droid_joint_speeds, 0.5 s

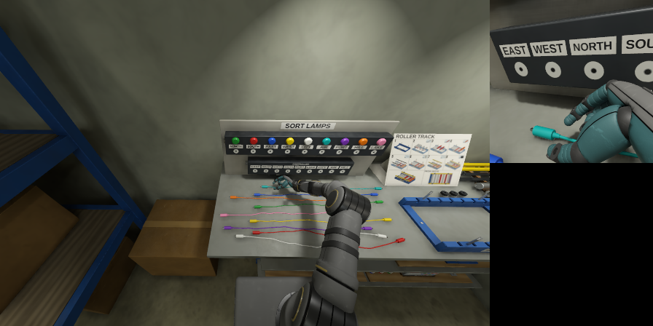R joints 31 67 16 73 72 47 -63, 618 -7 46, -1 81 -59, 100 1 0, 16, tips 13 19 105, 13 59 106, 5 36 62. Torso joints 577. Base. Head 0 42. Camera 24 158 737, 75 0 -66, 0 -100 0

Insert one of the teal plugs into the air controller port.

[-0.14, 0.16, 0.08, -0.11, 0.11, -0.22, -0.03, 0.80, 0.000, 0.000, 0.000, 0.000, 0.000, 0.000, 0.000, 0.000, 0.000, 0.000, 0.000, 0.000, 0.000, 0.00, 0.00]
